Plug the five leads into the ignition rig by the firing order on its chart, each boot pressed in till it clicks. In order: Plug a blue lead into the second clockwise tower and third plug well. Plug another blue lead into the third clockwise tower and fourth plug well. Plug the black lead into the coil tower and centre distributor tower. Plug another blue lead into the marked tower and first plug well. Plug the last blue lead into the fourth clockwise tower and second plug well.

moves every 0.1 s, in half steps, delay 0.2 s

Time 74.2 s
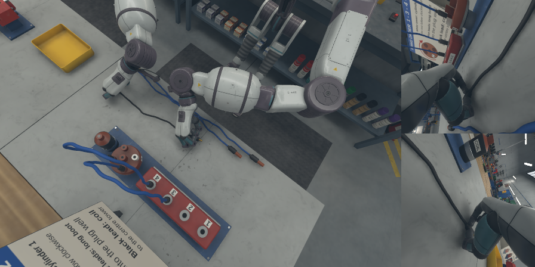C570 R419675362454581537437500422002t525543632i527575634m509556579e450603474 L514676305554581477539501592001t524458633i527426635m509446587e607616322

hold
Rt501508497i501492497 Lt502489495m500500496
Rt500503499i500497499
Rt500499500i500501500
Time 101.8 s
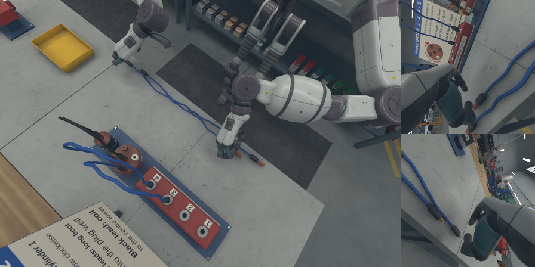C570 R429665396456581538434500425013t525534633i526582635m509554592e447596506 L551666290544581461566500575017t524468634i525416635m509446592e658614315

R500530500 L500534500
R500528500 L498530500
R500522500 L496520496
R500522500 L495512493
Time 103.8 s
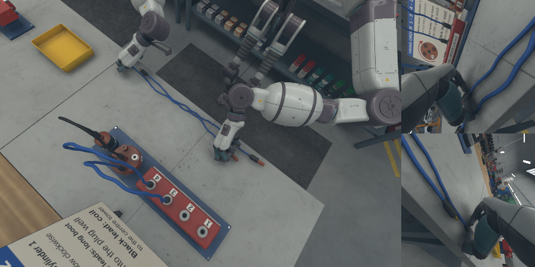C570 R429675396455581537436499423007t524539633i526578635m509554592e447600505 L549676289543581461567501575011t524464633i526419635m509446592e657618316

Rt500501500 Lt500498500i501504501
Rt500503500i500496501 Lt500498500i500504501
Rt500499500i500500501 L502506500500500498500t500501500i500501500
Rt500504498i500497499m500500499 L502506500t501496498i501505498m500500499
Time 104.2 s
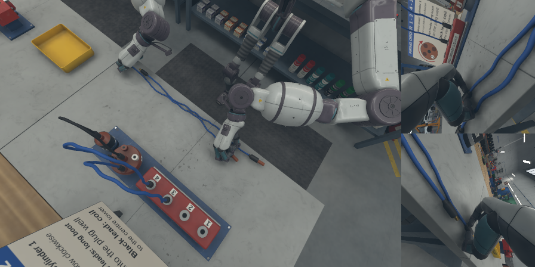C570 R429675396455581537436499423004t524540633i527574635m509554592e447600505 L549676289543581461567501575007t524462634i526423635m509446592e657618316

Rt501508495i501493496m500500496 Lt501491496i502509496m500501496
Rt501512494i502489495 Lt501488495i502512495
Rm500500496 Lt501488495i502512495m500500496
Rt501511496m500500496 Lm500500496
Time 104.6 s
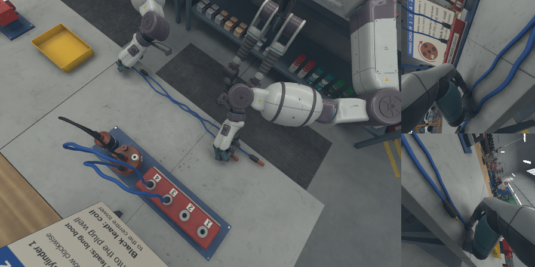C570 R429675396455581537436499423002t524542632i527574634m509554589e447600505 L549676289543581460567501575004t524460632i527425635m509446589e657618316

Rm500500496 Lm500500496
Ri502489495m500500496 Lm500500496
Rm500500496 Lm500500496
hold
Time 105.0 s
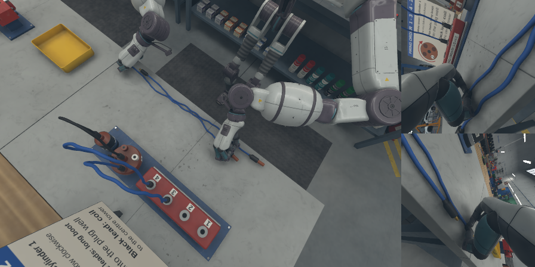C570 R429675396455581537436499423002t524542633i527574634m509554585e447600505 L549676289543581460567501575004t524460632i527425635m509446585e657618316

Rm500500496 L500502502504500502500m500500496
R500504502 L500496504509500507500
L498488504514500516500
R500502500i502488495m500502499 L493478505520500522500t501493497i502509496m500498498e536486500
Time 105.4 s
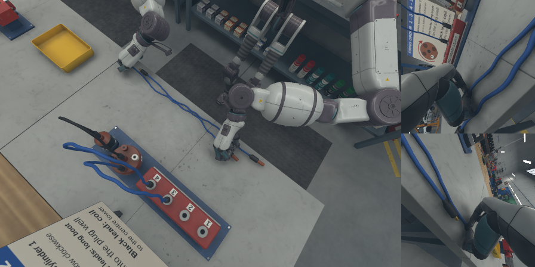C570 R429675396455581537436499423002t524542633i527574634m509554580e447600505 L549676289542583463567500575004t524460632i527425635m509446580e658618316

R502500502 L491472507525500527500t501494498i502507497e542482500
R500498502 L491470507525500529500t501495498i501506497
R500498500t501508496i502492496m500500499 L491472507527500529500t501494498i501507497
R500496498t501504498i501495498 L493472507527500529500t501493497i501509496
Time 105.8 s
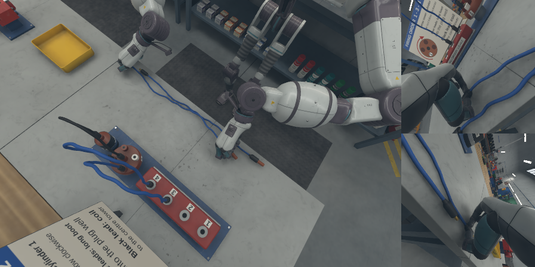C570 R429675396455581537436500423003t524542633i527573635m509556579e447600505 L547672291528593475567500575005t524460633i527425635m509444578e663616316

L489470509527500531500t501491496i501510495
R500498500 L487472513527500531500t501490496i502511495
R500500500500502500500 L484468514525500531500t501489495i502512494
R500500500 L482466516525500529500e534492505
